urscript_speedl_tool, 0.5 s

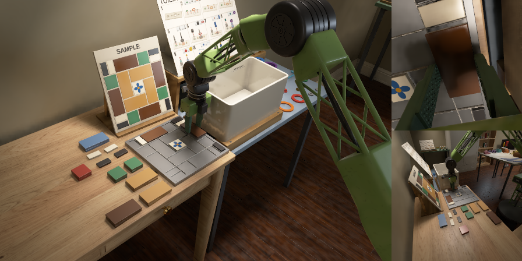R 73 857 1122, 0 100 0, 71 0 71, 46. Base. Camera 890, 6 61 79, 100 -10 0

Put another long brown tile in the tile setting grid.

speedl(in_tool([0.001, 0.000, 0.019, 0.00, 0.00, 0.00]), a=5)
rq_move(167)
set_base([0.000, 0.000, 0.000])
